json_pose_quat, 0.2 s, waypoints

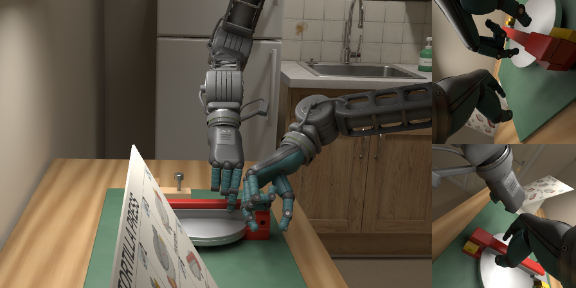R 253 50 81, 1 0 -100, 35 94 0, 24, tips 15 20 124, 15 74 126, 7 44 73, -10 40 66. L 245 193 88, 19 65 -73, -96 29 0, 20, tips 15 -22 124, 15 -72 126, 7 -44 74, -10 -41 66. Base. Camera 742 1114 496, -38 -89 -25, -92 38 4
{"right": {"position": [0.253, 0.050, 0.081], "rotation": [0.003, 0.179, 0.984, 0.001], "gripper": 0.024, "thumb": [0.015, 0.020, 0.124], "index": [0.015, 0.074, 0.126], "middle": [0.007, 0.044, 0.073], "ring": [-0.010, 0.040, 0.066]}, "left": {"position": [0.245, 0.193, 0.088], "rotation": [0.292, -0.556, 0.747, 0.218], "gripper": 0.020, "thumb": [0.015, -0.022, 0.124], "index": [0.015, -0.072, 0.126], "middle": [0.007, -0.044, 0.074], "ring": [-0.010, -0.041, 0.066]}, "base": [0.000, 0.000, 0.000]}

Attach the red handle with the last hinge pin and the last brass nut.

{"right": {"position": [0.252, 0.048, 0.089], "rotation": [0.006, 0.181, 0.984, 0.001], "index": [0.015, 0.074, 0.125], "ring": [-0.010, 0.040, 0.065]}, "left": {"gripper": 0.021, "index": [0.015, -0.071, 0.126], "ring": [-0.010, -0.040, 0.066]}}
